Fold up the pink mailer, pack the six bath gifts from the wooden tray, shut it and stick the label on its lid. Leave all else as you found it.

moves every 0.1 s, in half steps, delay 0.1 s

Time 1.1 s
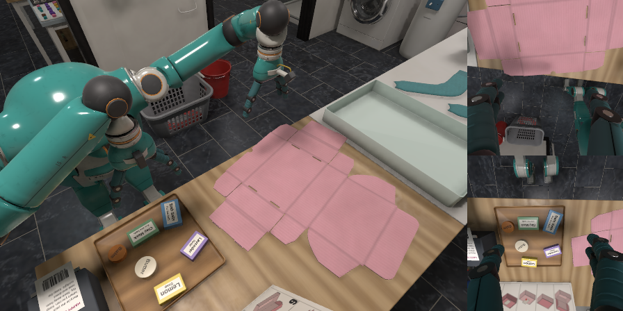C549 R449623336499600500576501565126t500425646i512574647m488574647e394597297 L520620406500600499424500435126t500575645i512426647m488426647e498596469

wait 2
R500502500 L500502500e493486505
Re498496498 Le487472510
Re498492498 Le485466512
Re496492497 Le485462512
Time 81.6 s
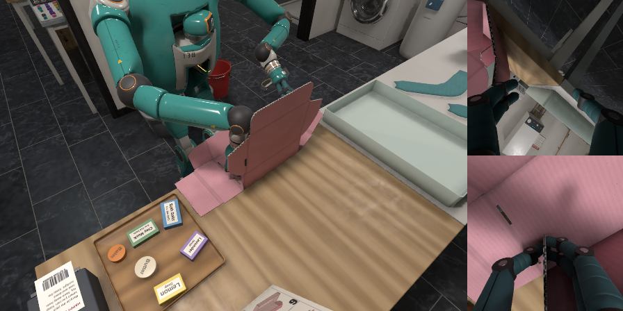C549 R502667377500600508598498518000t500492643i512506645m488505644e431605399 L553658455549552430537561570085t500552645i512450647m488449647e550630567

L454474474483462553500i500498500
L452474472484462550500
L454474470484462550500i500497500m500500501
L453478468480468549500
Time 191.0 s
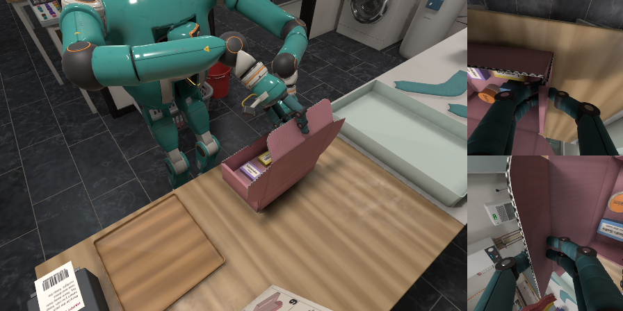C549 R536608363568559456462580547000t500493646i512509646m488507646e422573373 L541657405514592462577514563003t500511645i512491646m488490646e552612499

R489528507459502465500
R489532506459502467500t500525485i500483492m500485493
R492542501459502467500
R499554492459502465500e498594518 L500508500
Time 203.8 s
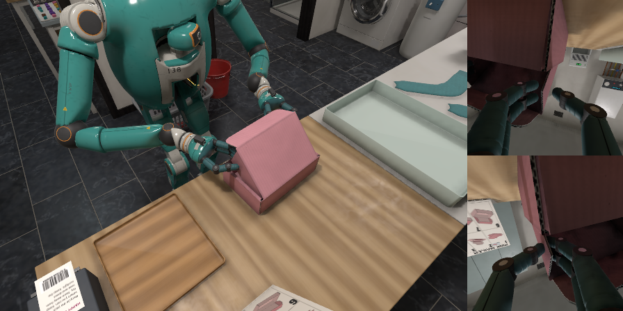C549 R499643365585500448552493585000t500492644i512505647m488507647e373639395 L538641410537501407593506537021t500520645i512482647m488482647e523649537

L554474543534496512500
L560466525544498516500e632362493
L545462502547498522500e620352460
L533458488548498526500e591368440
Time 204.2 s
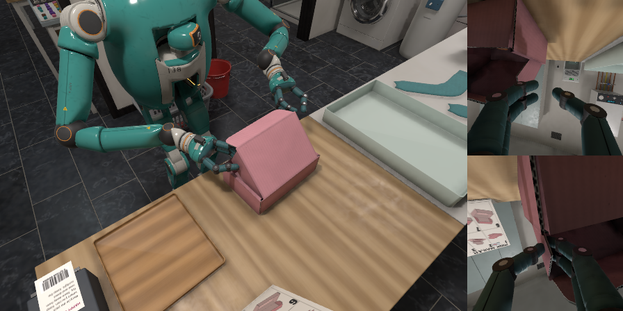C549 R499643365585500448552493585000t500492644i512505647m488507647e373639395 L549636418537529412591505540021t500520645i512482647m488482647e544629542

L522450479548500528500
L511442476546504530500
L507436473543506533500e528418422
L501444460545504537500e511440398
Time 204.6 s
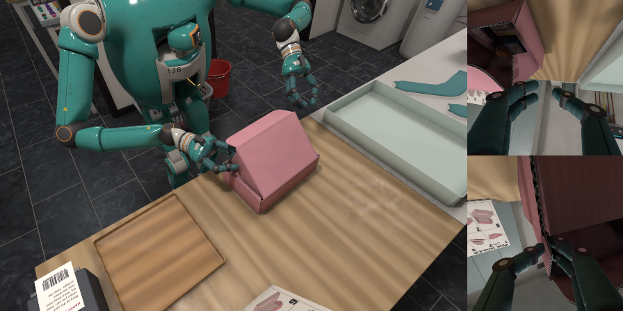C549 R499643365585500448552493585000t500492644i512505647m488507647e373639395 L553626414529560425590509542021t500520645i512482647m488482647e560603528

L490456439547500538500
L479480412543490533500
Rt500518491m500477487 L472502389537480523500
L464516392532478516500
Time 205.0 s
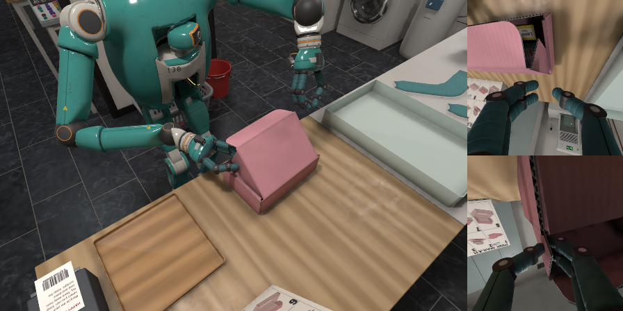C549 R499643365585500448552493585000t500492644i512505647m488507647e373639395 L550618398509588454585518550021t500520645i512482647m488482647e559591500

L458522407530478514500
L455532445519484510500
L456538486
L467534506
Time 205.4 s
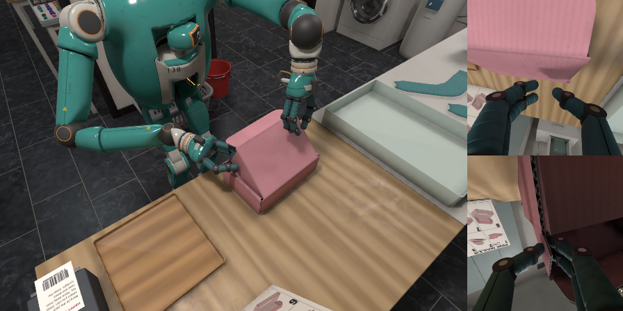C549 R498643365585500448552493585000t500492644i512505646m488507647e373639395 L540624383505596472576514564021t500520645i512482647m488482647e545586472

L479522509
L490512503
hold
hold
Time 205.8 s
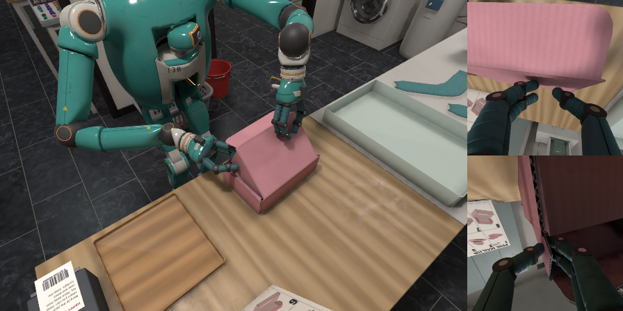C549 R498643365585500448552493585000t500492644i512505647m488507647e373639395 L536627384506596471576514564020t500520645i512483646m488482647e545590472

Rt500516492i500485492m500480488
Rt500507497i500493497m500491496 Li500498501
R500498500t500499500i500501500m500501500
Rt500498500i500502500m500502500
Rt500497500i500503500m500503500
Rt500496500i500504500m500503500
Rt500490501i500511500m500510500 Li500497501
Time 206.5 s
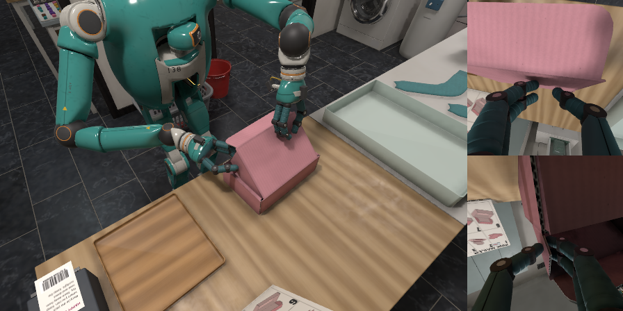C549 R498643365585500448552493585003t500489644i512508647m488509647e373639395 L536627384506596471576514564020t500520645i512482646m488482647e545590472

Rt500488501
Rt500491501
R500502500t500499500m500503499 Li500497502
hold
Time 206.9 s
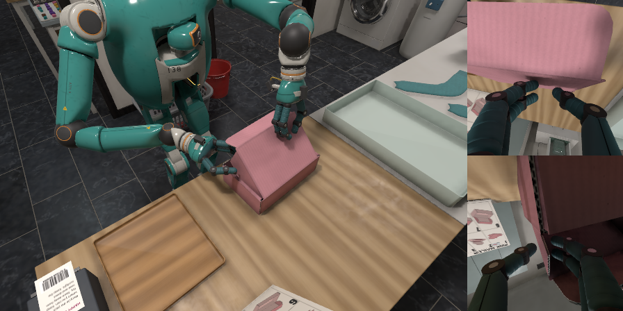C549 R499643365585500448552493585023t500477645i512517647m488518647e373639395 L536627384506596471576514564021t500520645i512482646m488482647e545590472

hold
R496500501
R483500512
R467498526 L498502500i500498500
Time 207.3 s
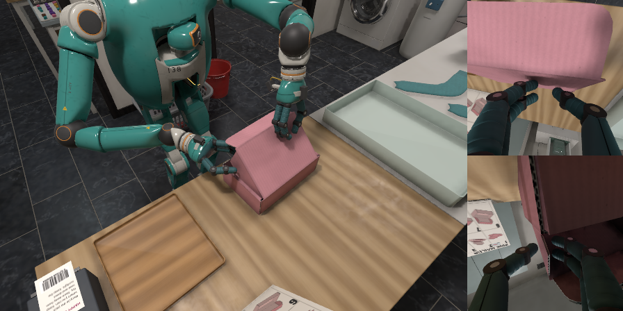C549 R498643366585500448552493585021t500480645i512518647m488518646e373639396 L536628384506596471576514564021t500520645i512481647m488482647e545590472

R452496520501500504500
R442490501503500510500
R449482478511502523500e458414437 Li500499500
R460474459521502536500e478372406
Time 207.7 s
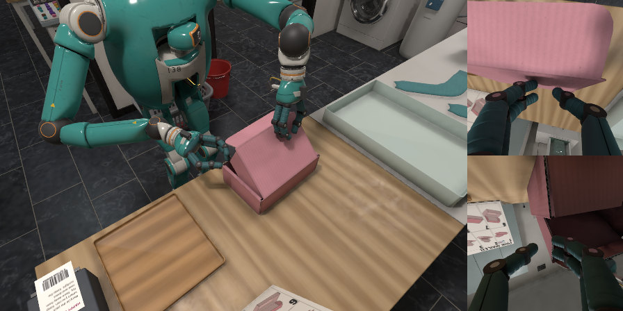C549 R487642368585507448553494585021t500480645i512518647m488518646e363636395 L536628384506596471576514564021t500520645i512481647m488482647e545590472

R472468451525502541500e494358410
R491464463527502541500e517366427
R507460473529500541500
R513458476531500538500 Li500501500
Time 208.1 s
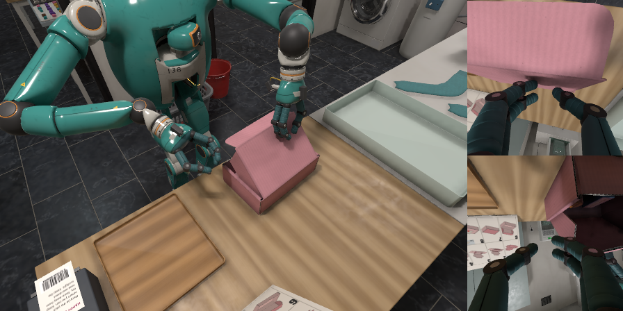C549 R482636359579536449556494583021t500480645i512518647m488518646e362607377 L535628384506596471576514564021t500520645i512480647m488482647e545591472

R518458482533498536500 Li500501500
R527448488537496534500
R529444492537496534500e566444479
R538448515534496532500e583480485
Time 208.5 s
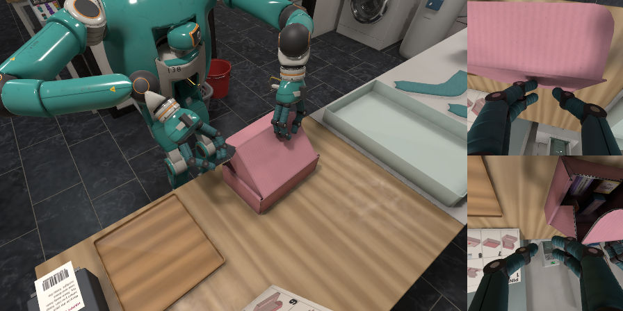C549 R487624355563569465557488581021t500480645i512518647m488518646e372586369 L535628384506596471576515564021t500520645i512480647m488482647e545590472

R547460550530498532500e603490489 Li500501500
R549474582524502531500
R546492609515506526500 Li500501500
R534512607507508521500
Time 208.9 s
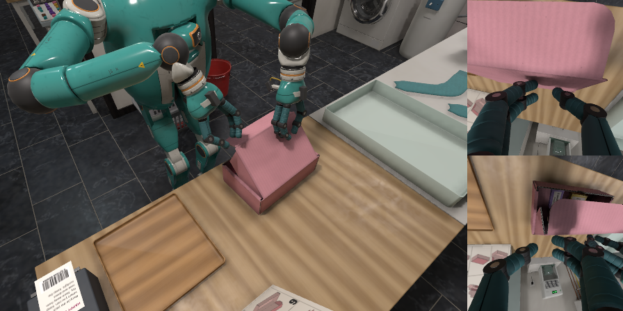C549 R496617369545587482560485579021t500480645i512518647m488518646e394581367 L535628384506596471576515564021t500520645i512481647m488482647e545591472

R521536584502508516500
R510546559501508510500 Li500502499
R503538538501506506500
R504534518501502504500 L498502502i500502499
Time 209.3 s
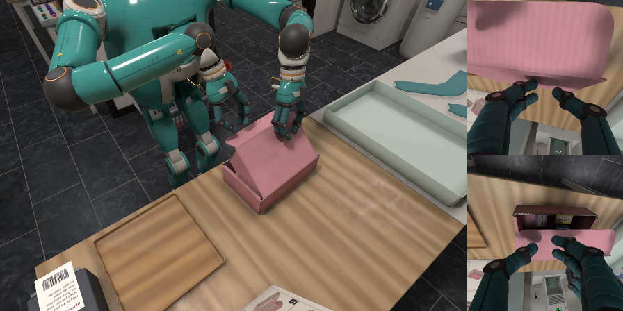C549 R500624386534592481566491575021t500480645i512518647m488518646e410582369 L536628384506596471576514564021t500520645i512481647m488482647e545591472

R508538499 L499506504
R507536493 L497508504
R505528493 L497508504
R503520496 L497506504
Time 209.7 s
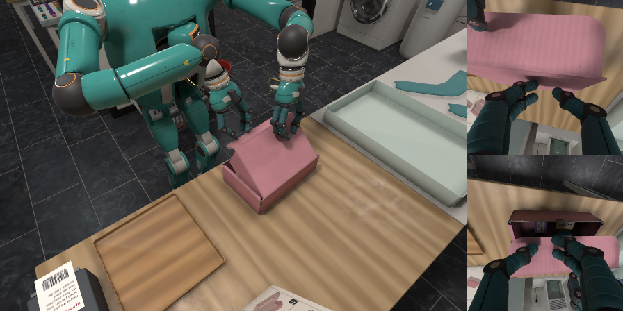C549 R501632386533592481566492574021t500481645i512518647m488518646e412586370 L535629385506596471576514564021t500520645i512482646m488482647e545591473

R505522495t500500501 L497508504
R505524493 L495508505i500501500
R505524493 L495510507
R507524493 L495510507
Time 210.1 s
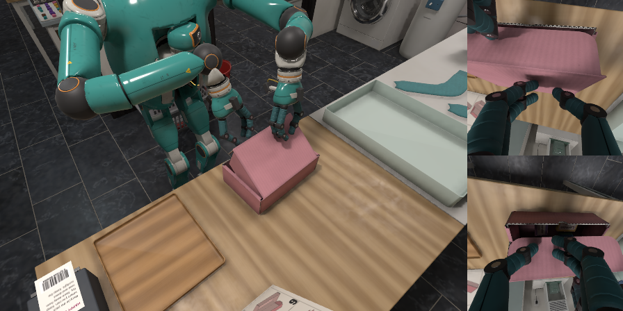C549 R502637385533592481566492574020t500481646i512518647m488518646e412589370 L534630386506596471576514564021t500520645i512482646m488482647e545592474

R505524495 L495512507i500501501
R502522498 L495512507
R500520500m500501501 L495514507
R498520502 L495516507i500501500
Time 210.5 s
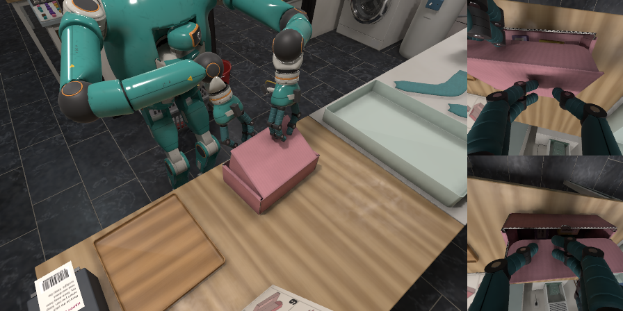C549 R502642385533592481566492575021t500481646i512518647m488518646e412592371 L533632387506596471576514564021t500520645i512482647m488482647e546594475

R497520504 L493516507
R497520504m500501501 L495516507
R497518504 L495514505
R497518504 L495514505
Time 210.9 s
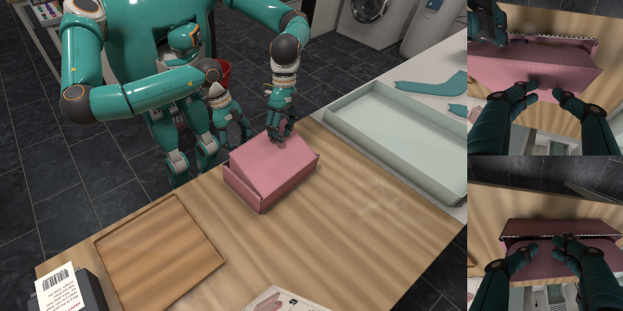C549 R502646386533592481566492575021t500481646i512518647m488518646e411594371 L532636388506596471576515564021t500520645i512482647m488482647e546596476

R497516504 L497514504i500500499
R493504505m500502501 L491516505
R485484506 L480518503
R474464503 L476522501i500499500
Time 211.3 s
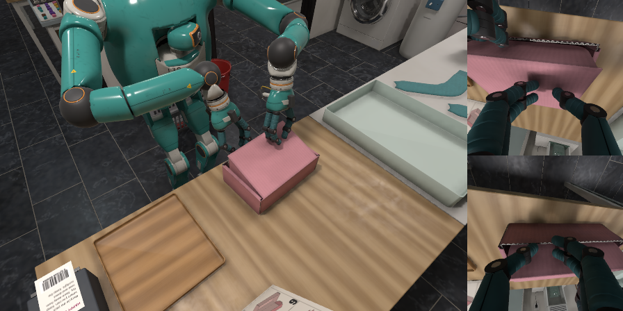C549 R500648387533592481566492575021t500481646i512518647m488519647e410596371 L531638389506596471576515564020t500520645i512483646m488482647e546598477

R462450499m500500499e470464488 L484524502
R451446482 L492526503
R443446463 L494526503
R433454446m500499500 L496524502
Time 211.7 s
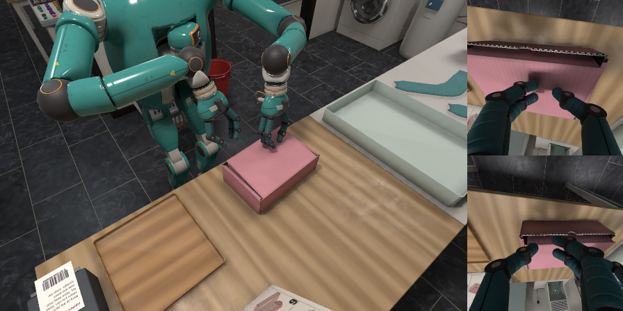C549 R491636385534592481566492574021t500481646i512518647m488519647e403589368 L527644390506596471576514564021t500520645i512482646m488482647e545601477

R425464437 L498520502
R426476439 L498518502
R437488446 L498518500
R457494463500500502500 L498514500
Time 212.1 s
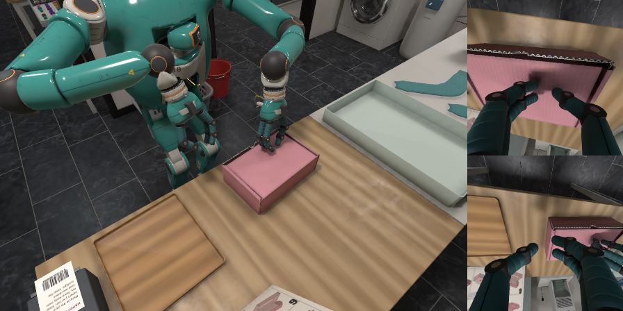C549 R475629371534592481566491574021t500481646i512518647m488518647e384582367 L527647390506596471576514564020t500519645i512482646m488482647e545603478

R482498482
L500504498t500501501
L502486498t500502502
L508464499
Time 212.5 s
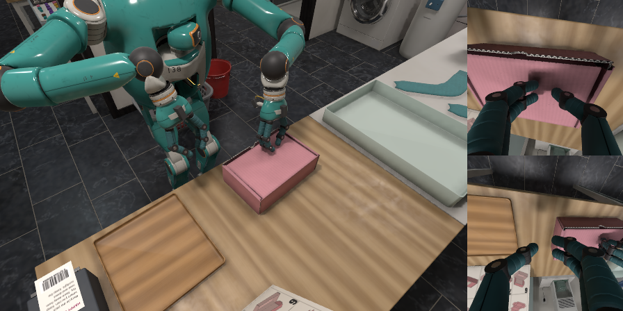C549 R471629368533593482566491574021t500481646i512518647m488518647e377581368 L527647391506596472576514564020t500519645i512482646m488482647e545603478

R500498500 L516440502
L526440515500500500500t500500499
L540446531
L554460545e536474546
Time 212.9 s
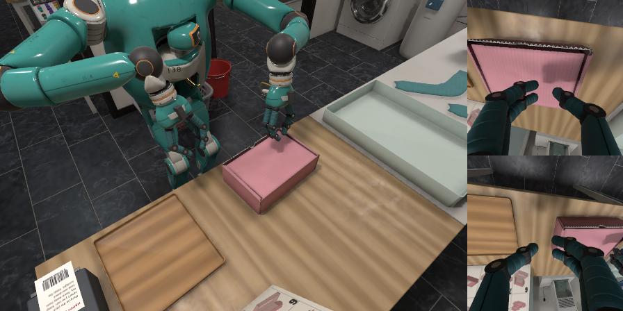C549 R471629368533593481566491574021t500481646i512518647m488518647e377580368 L531635393506596472576514564021t500520646i512482646m488482647e547598479

L565474554
L565484554
L556490547
L539496533
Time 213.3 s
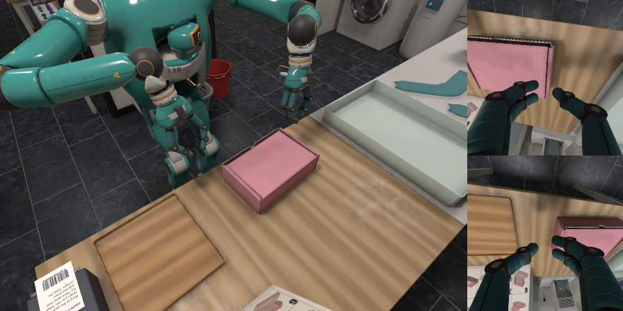C549 R471629368533593481566491574021t500481646i512518647m488518647e377581368 L544630403506596471576514564021t500520645i512482646m488482647e555594491

L516500514
hold
hold
hold
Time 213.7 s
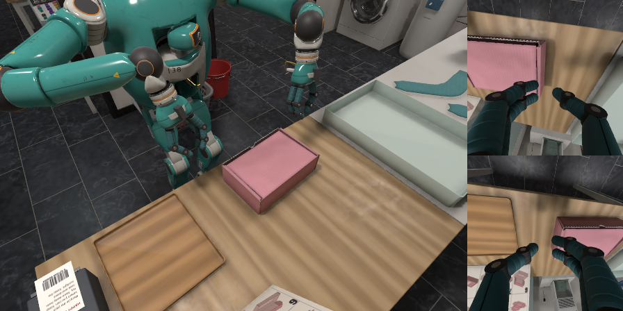C549 R471629368533593481566491574021t500481646i512518647m488518647e377581368 L549630407506596471576514564021t500520645i512482646m488482647e557593495

B500500499
B499502490
B498505473
B497508456
B496510445
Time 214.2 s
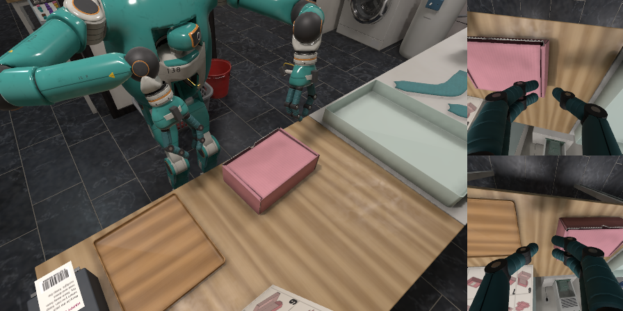C549 R467629367532593480569491572021t500481646i512518647m488518647e373581370 L546630403505596471578514561021t500520645i512482646m488482647e558593491

B496511441
B496510444
B497508455
B498505470
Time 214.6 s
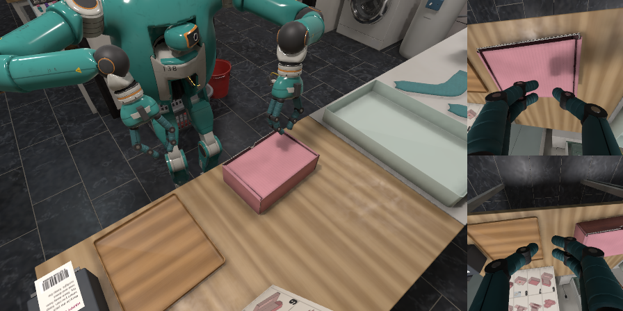C549 R447629367528593475580491559021t500481646i512518647m488518647e355581386 L531630389500596471587514547021t500520645i512482646m488482647e558593473

hold
hold
R498500496 L502500502m500501500 B500500500
R494502483493494509500t500492500i500509500m500509500 L515500510500496502500t500496500i500504500m500505500
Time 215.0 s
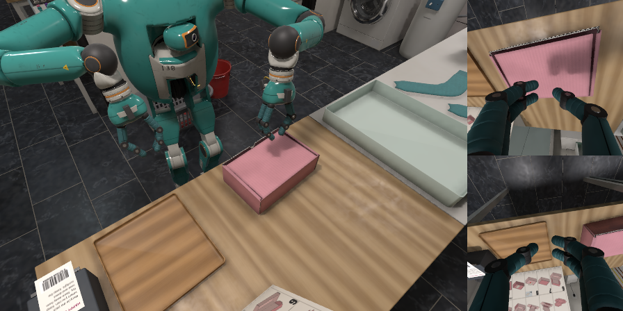C549 R441629367527593473583491554021t500481646i512518647m488518647e350581392 L526630385499596471590514542021t500520645i512482646m488482647e557593468

R485506466486486518500t500483500i500517500m500517500 L531500522502490504500
R477510445480478529500t500482500i500518500m500518500 L551500534503484508500m500505500
R468514423471472538500 L564500544503480510500t500496501i500504501m500506500
R460518408462464547500 L571500549505478509500t500496501i500504501m500504500
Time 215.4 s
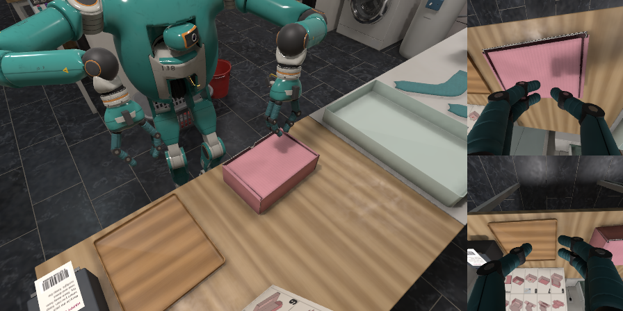C549 R437630360518593467578508562047t500467646i512531647m488531647e352580391 L532629389498596472586516548014t500517645i512485646m488486647e561594473

R453520403457458556500m500503500 L569498548505478509500t500495500i500504500
R446522408455456558500 L555498537505482507500t500496499i500503499m500503499
R443522417455456558500 L538500525503488506500t500492496i500507497m500506497
R436522428457448554500 L518500514502494504500t500499500i500501500m500501500
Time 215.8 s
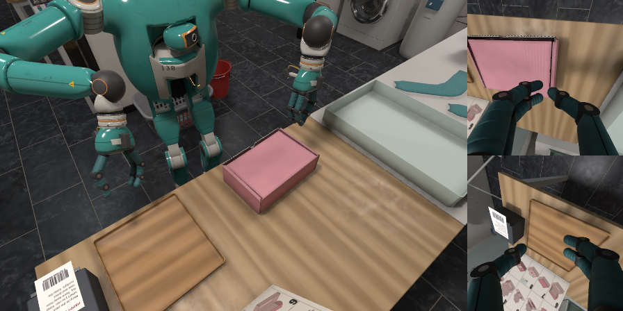C549 R426634339496581442544553572058t500462646i512537647m488537647e355579390 L547629399495597475576520562005t500512646i512489647m488490647e567593485

R434520442462440547500 Lm500499501
R431520446463436543500e428484536 L500500500
R433520448465432541500
R437520450467430541500 Lm500499500
